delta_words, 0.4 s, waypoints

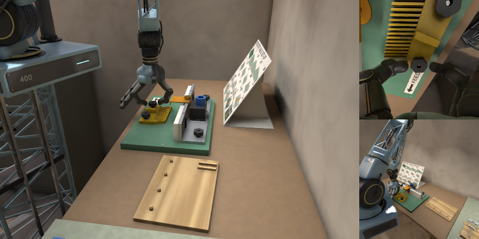R -117 466 1109, 0 100 1, -99 0 -16, 42, tips 0 -34 157, 30 124 157, 0 31 160, -30 125 157. Base. Camera 518, 0 44 90, 100 1 0

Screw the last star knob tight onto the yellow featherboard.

R up 61 tipaway 0 open 1t500500500i500500500m500500500r500499501 B500500500
